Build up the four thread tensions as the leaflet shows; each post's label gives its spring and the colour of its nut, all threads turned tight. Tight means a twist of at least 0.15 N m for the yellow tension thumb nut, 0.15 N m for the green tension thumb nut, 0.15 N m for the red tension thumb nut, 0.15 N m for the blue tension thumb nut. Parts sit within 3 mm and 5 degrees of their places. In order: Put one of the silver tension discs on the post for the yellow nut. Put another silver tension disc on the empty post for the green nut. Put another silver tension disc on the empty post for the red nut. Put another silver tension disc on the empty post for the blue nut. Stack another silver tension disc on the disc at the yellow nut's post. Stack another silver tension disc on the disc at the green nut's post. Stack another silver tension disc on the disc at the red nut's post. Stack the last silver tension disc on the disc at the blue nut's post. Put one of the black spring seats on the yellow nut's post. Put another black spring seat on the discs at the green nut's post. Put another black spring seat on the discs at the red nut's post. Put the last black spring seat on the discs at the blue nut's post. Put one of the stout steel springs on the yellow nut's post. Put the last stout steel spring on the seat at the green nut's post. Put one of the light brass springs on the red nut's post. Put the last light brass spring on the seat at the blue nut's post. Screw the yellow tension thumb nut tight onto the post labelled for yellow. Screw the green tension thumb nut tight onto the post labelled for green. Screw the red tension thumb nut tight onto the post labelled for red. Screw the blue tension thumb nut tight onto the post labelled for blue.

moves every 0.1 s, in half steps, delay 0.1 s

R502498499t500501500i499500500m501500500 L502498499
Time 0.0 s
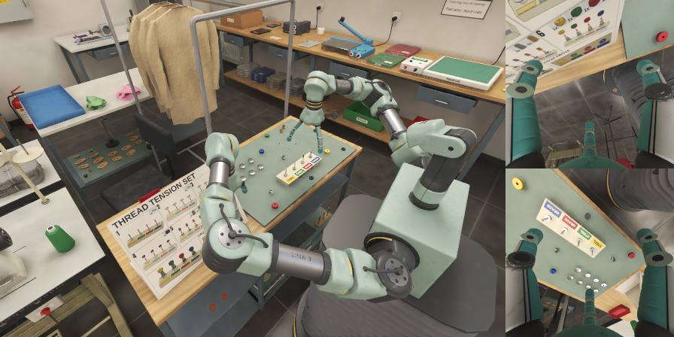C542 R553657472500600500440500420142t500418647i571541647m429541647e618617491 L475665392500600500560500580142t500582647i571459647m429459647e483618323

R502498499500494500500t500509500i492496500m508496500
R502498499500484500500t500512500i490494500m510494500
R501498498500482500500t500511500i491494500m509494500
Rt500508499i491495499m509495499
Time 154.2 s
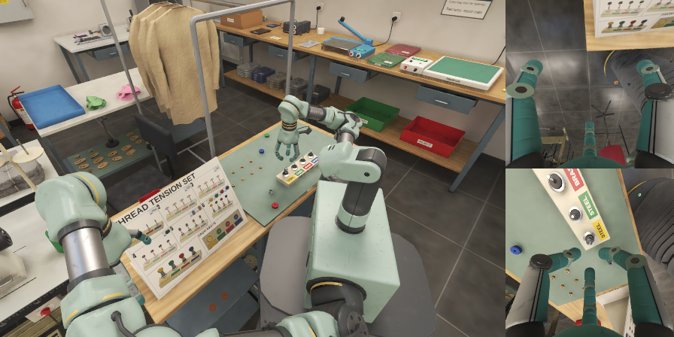C542 R532679472500600500474500403032t500476647i521512647m479512647e595647483 L424636320500600500532500595142t500582647i571459647m429459647e464598266

L504496495
hold
hold
L503498497
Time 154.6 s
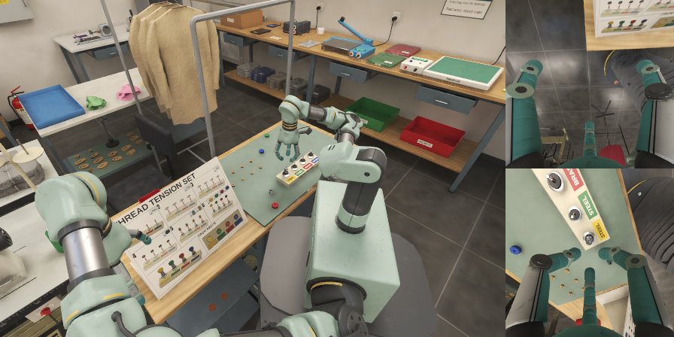C542 R532679472500600500474500403032t500476647i521512647m479512647e595647483 L424635319500600500532500595142t500582647i571459647m429459647e465598266

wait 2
B499498500
B494491500
B487481499
B480470499
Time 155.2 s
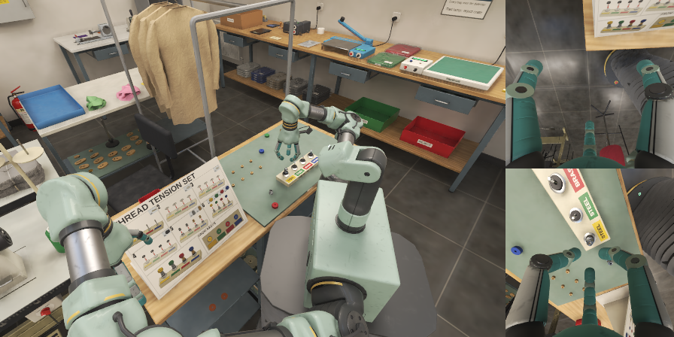C542 R534678474500600500474500403032t500476647i521512647m479512647e599647486 L426636321501600500532499595142t500582647i571459647m429459647e468598268

R510500507 B474461499
B469454499
B466449499
B464445499
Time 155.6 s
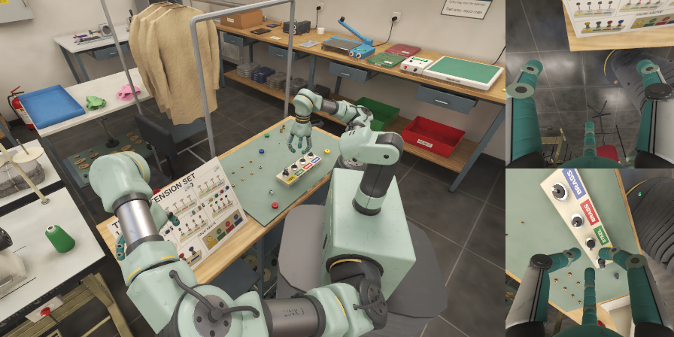C542 R552678490500600500474500403032t500476647i521512647m479512647e615647500 L444635338500600500532500595142t500582647i571459647m429459647e484598284

B463443498
B463444498
B464447498
B467452499
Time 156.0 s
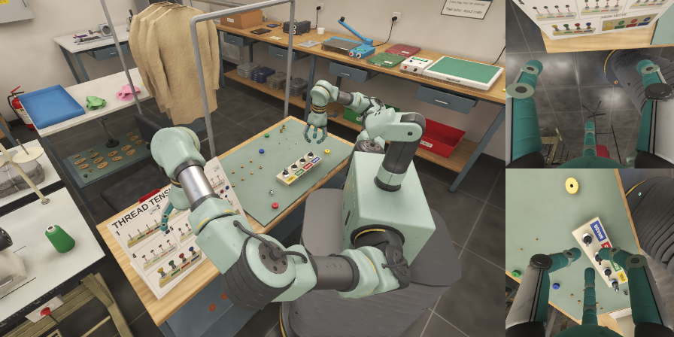C542 R572679509500600500474500404032t500476647i521512647m479512647e636647519 L464635358500600500533500595142t500582647i571459647m429459647e503598303

B472458499
B478466499
B484475499
B490486500
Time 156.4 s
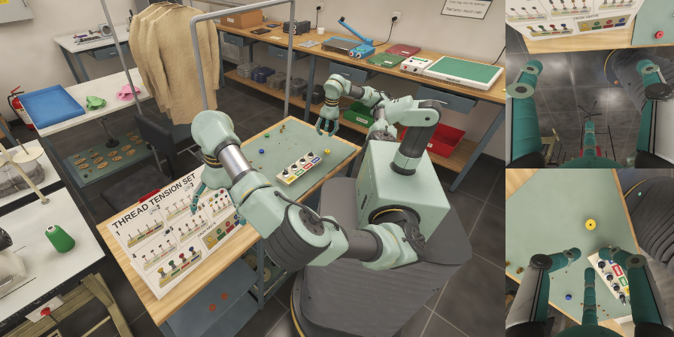C542 R586679521499600500473500404032t500476647i521512647m479512647e649647532 L477635370500600500533500594142t500582647i571459647m429459647e516598315

hold
hold
hold
hold
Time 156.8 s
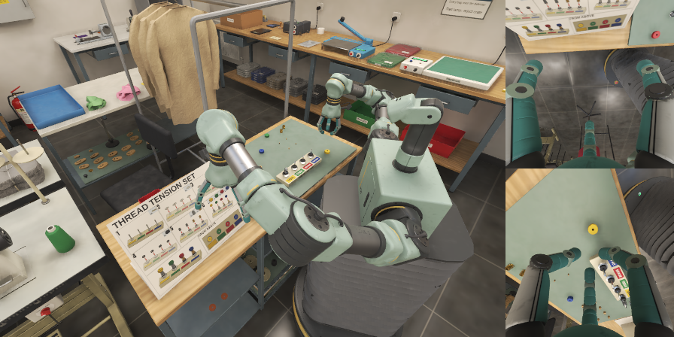C542 R586678521500600500473500404032t500476647i521512647m479512647e650647532 L477636370500600500533500595142t500582647i571459647m429459647e517598316

hold
hold
hold
hold
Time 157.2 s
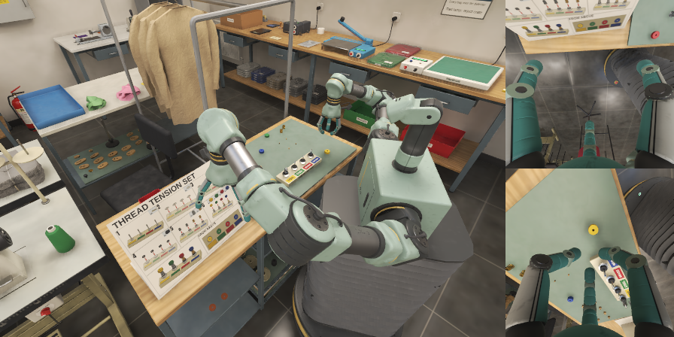C542 R587679522500600500473500404032t500476647i521512647m479512647e651647532 L478635371500600500533500594142t500582647i571459647m429459647e518598316

hold
R488498484 L501498496
R474502469
R447506445
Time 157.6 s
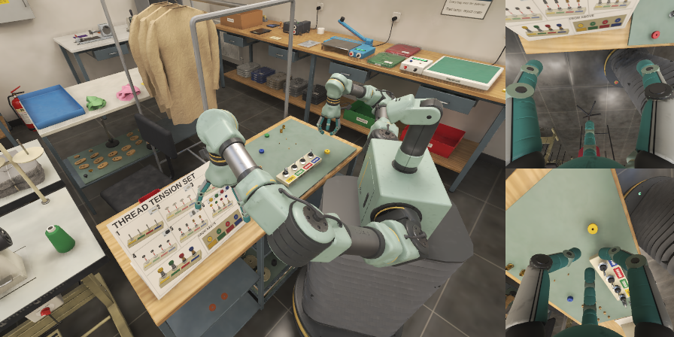C542 R585679520500600500473500404032t500476647i521512647m479512647e649647533 L478635371500600500533500594142t500582647i571459647m429459647e518598316

R424508424 L502498499
R409510407
R399512397
R398512393
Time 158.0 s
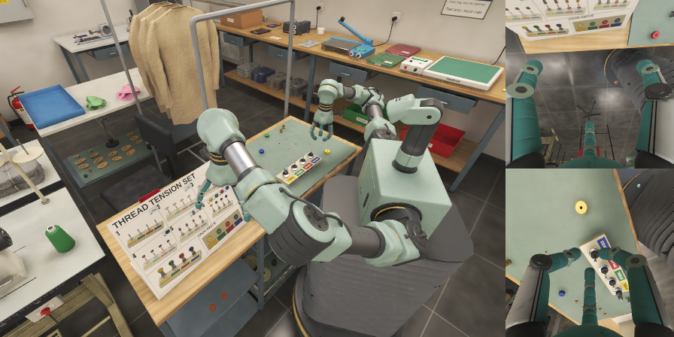C542 R572681507500600501473501404032t500476647i521512647m479512647e631644538 L478635371500600500533500594142t500582647i571459647m429459647e518598316

R398512393
R399512391
R398512393
R396514392e328494468
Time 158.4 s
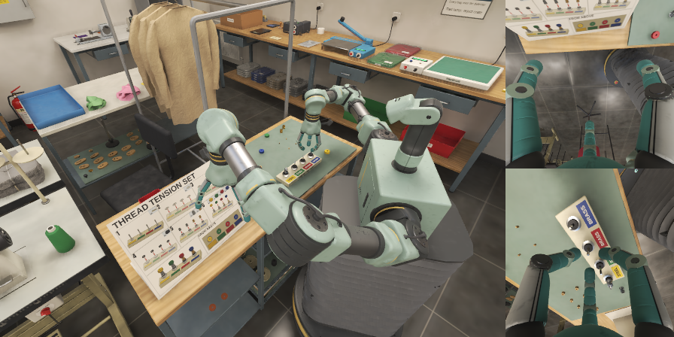C542 R555683490500600501474501404032t500476647i521512647m479512647e603641538 L478635371500600500533500594142t500582647i571459647m429459647e518598316

R396514392e332498455
R398514393e340496443
R398514393e347502432
R399518395e357510425
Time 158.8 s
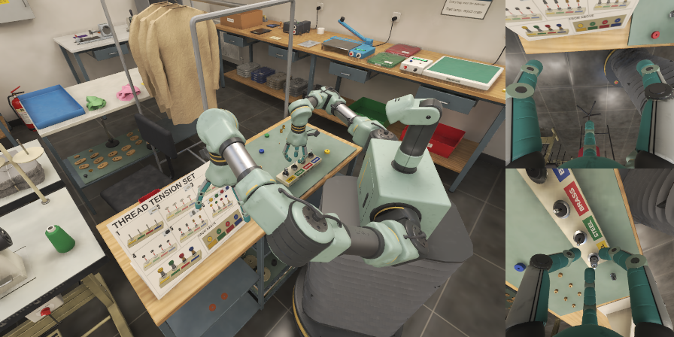C542 R538686473500600500473501404032t500476647i521512647m479512647e576640530 L478635371500600500533500594142t500582647i571459647m429459647e518598316

R401526396
R406538402
R412550410
R426558424500502500500
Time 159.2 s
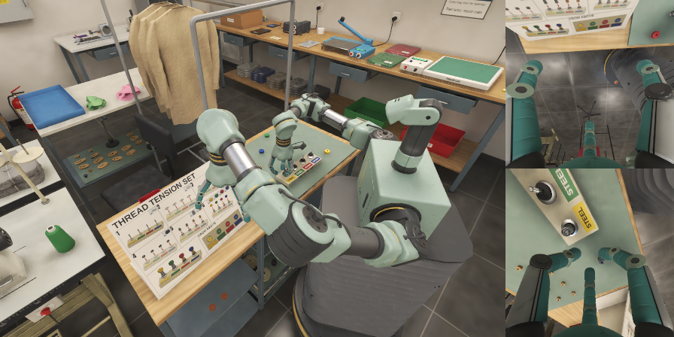C542 R522692457500600500473501404032t500476647i521512647m479512647e556644517 L478635370500600500533500594142t500582647i571459647m429459647e518598316

R444560442
R465552463
R483542480499500502500
R494526492
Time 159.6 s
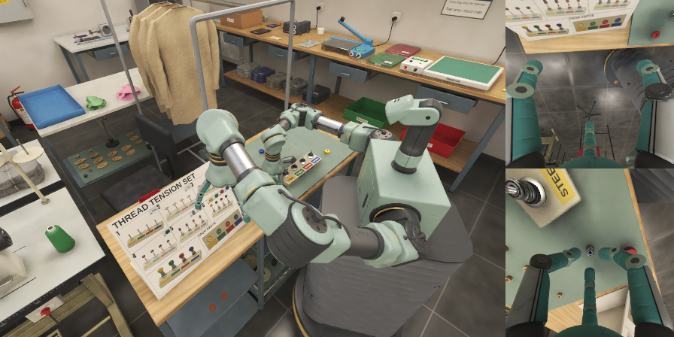C542 R514701449501600501473501404032t500476647i521512647m479512647e548650509 L478635370500600500533500594142t500582647i571459647m429459647e518598316

R501514498
hold
hold
hold
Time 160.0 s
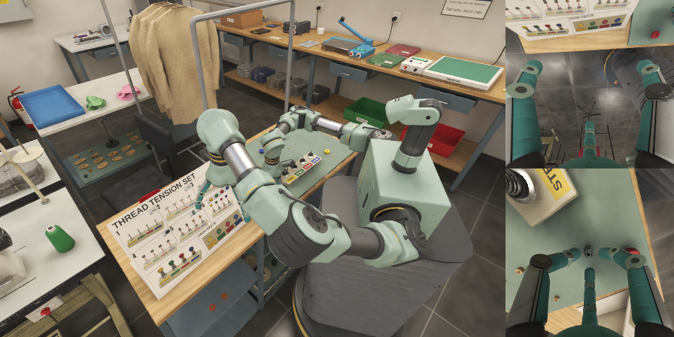C542 R514703449500600500473500404032t500476647i521512647m479512647e548651509 L478635370500600500533500594142t500582647i571459647m429459647e518598316

hold
hold
hold
R503498503
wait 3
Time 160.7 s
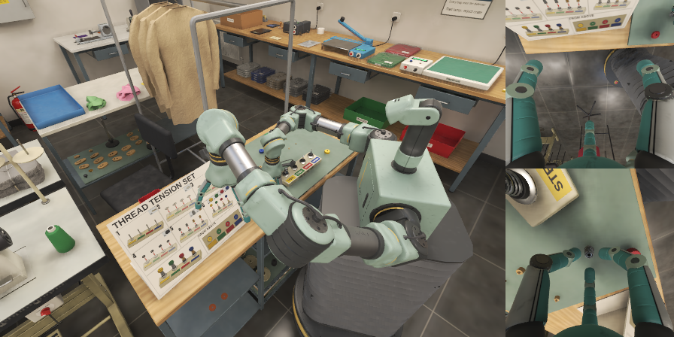C542 R514703449500600500473500404032t500476647i521512647m479512647e549651510 L478635370500600500533500594142t500582647i571459647m429459647e518598316

hold
R502506501
R501516502
R503528503
R503532503
R502528501
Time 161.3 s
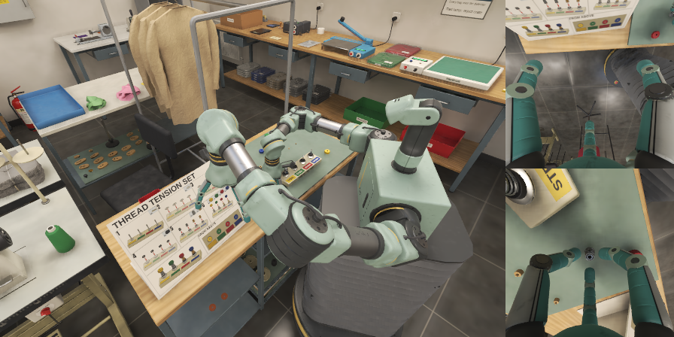C542 R514706450500600500473500404032t500476647i521512647m479512647e549654510 L478635370500600500533500594142t500582647i571459647m429459647e518598316

R502520501t500505500i496497500m504498500
R500510500500498500500t500512500i490494500m510494500
R502504501500496500500t500504498i495497498m505497498
Rt500503499i497498499m503498499
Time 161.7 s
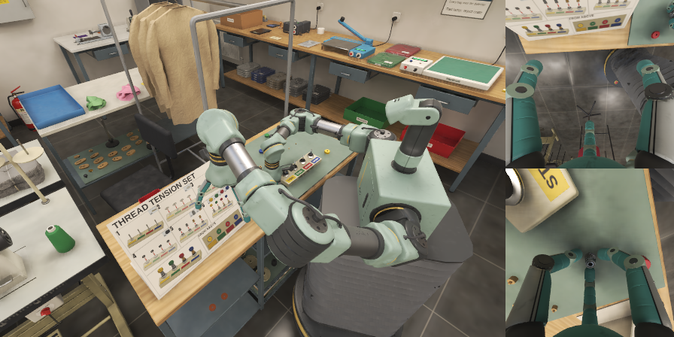C542 R514710450500600500473500404019t500483647i516509647m484509647e549655510 L478635370500600500533500594142t500582647i571459647m429459647e518598316

Rt500501499i498499499m501499499
Rt500507499i493496498m506496498
Rt500510497i488493495m511493495
Rt500499500i499500500m500501500
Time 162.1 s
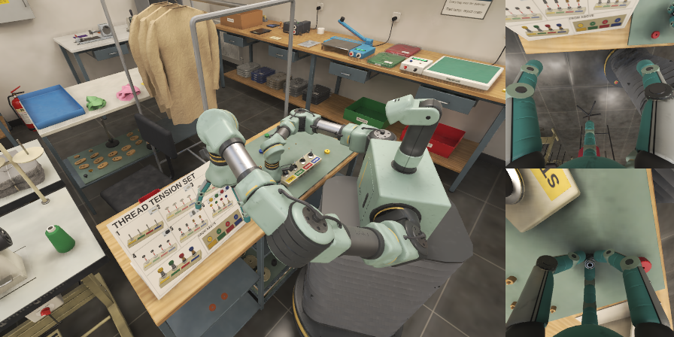C542 R514710450500600500474500403013t500486646i513507646m487507646e549655510 L478635370500600500533500594142t500582647i571459647m429459647e518598316

Rt500502498i495497497m504498498
Rt500507496i490495494m509495495
Rt500510495i488493493m512493493
R502494499t500509496
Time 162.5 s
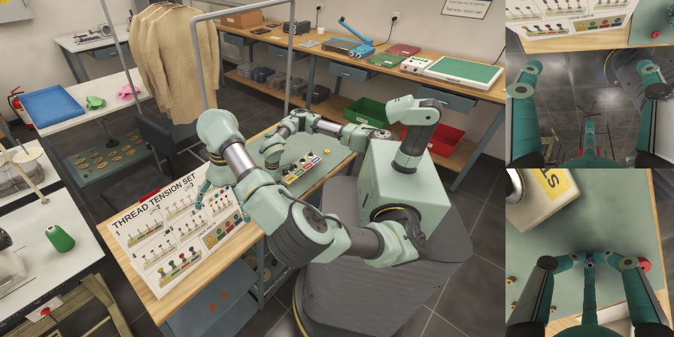C542 R514710450500600500474500403012t500486645i512507645m487507645e549655510 L478635370500600500533500594142t500582647i571459647m429459647e518598316

R502488499
R502472499
R504450501m511495494
R514428515
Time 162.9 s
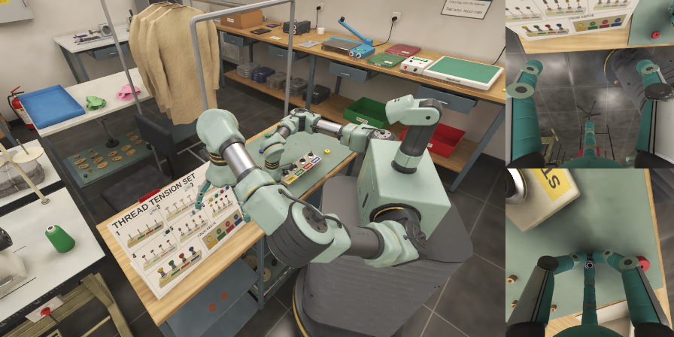C542 R514708450500600500474500403012t500486645i512507645m487507645e549653510 L478635370500600500533500594142t500582647i571459647m429459647e518598316

R534414535
R554410558
R570416575
R579432588500502500500
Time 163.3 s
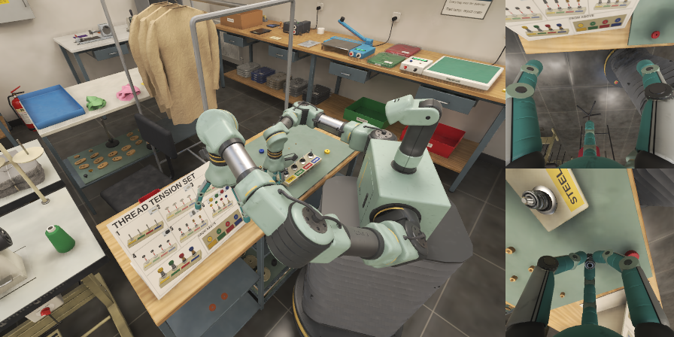C542 R519695456500600500474500403012t500486645i512507645m487507645e556645517 L478635370500600500533500594142t500582647i571459647m429459647e518598316

R585448594
R588464597
R587474594
R579488586
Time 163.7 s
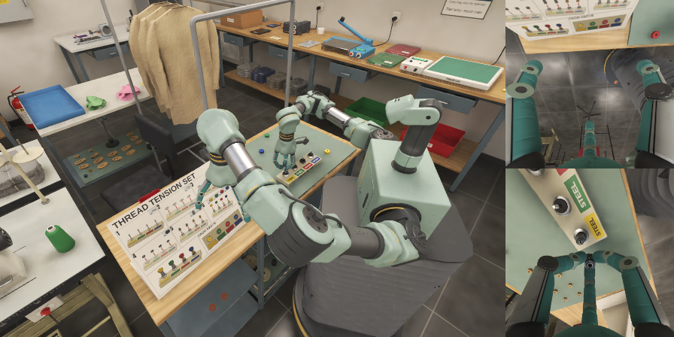C542 R532686471500600500473500404012t500486645i512507645m487507645e574641529 L478635371500600500533500594142t500582647i571459647m429459647e518598316

R569502570
R550514550
R531522530501502498500
R513522512
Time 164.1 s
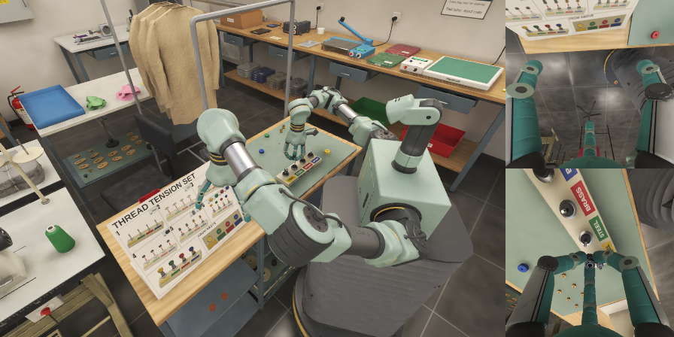C542 R543687482500600500473500404012t500486645i512507645m487507645e588642535 L478635371500600500533500594142t500582647i571459647m429459647e518598316

R505514504
R502506499
hold
hold
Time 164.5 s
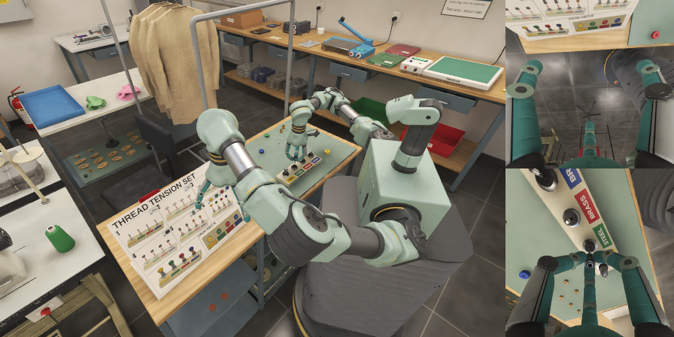C542 R543690484500600500473500404012t500486645i512507645m487507645e589643535 L478635371500600500533500594142t500582647i571459647m429459647e518598316

hold
hold
R501498498
hold
R499498498
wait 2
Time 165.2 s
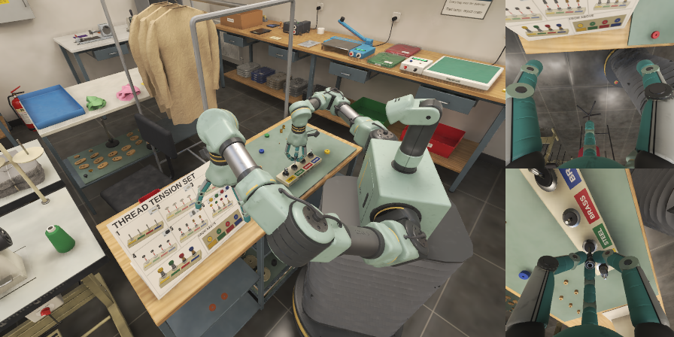C542 R543690483500600500473500404012t500486645i512507645m487507645e589643535 L478635371500600500533500594142t500582647i571459647m429459647e518598316

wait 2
R503500497499500502500
R503504497
R502506499
R502506499
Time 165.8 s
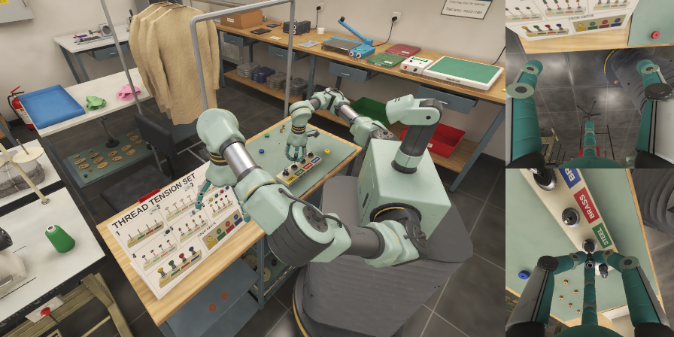C542 R543690483500600500473500404012t500486645i512507645m487507645e589644535 L478635371500600500533500594142t500582647i571459647m429459647e518598316

R502504499
R502504499
hold
hold
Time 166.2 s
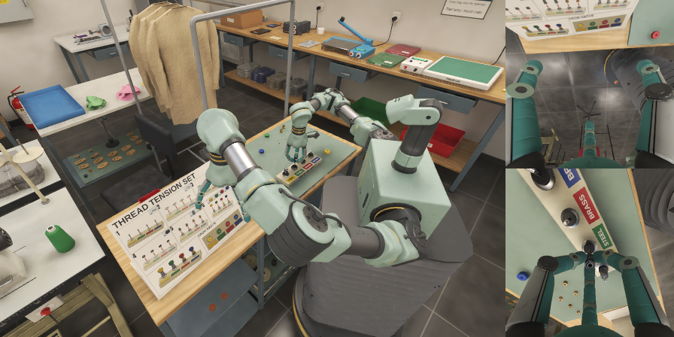C542 R543692483500600500473500404012t500486645i512507645m487507645e590644535 L478635371500600500533500594142t500582647i571459647m429459647e518598316

hold
hold
R501506498
R501514498
R501524498
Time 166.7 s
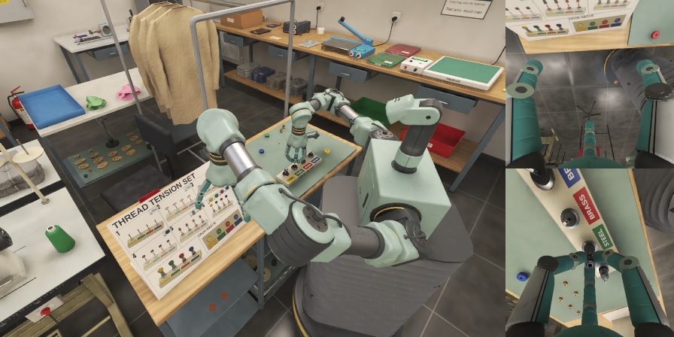C542 R543692483500600500473500404012t500486645i512507645m487507645e590645535 L478635371500600500533500594142t500582647i571459647m429459647e518598316

R502526499
R502524499
R503518497
R501512496
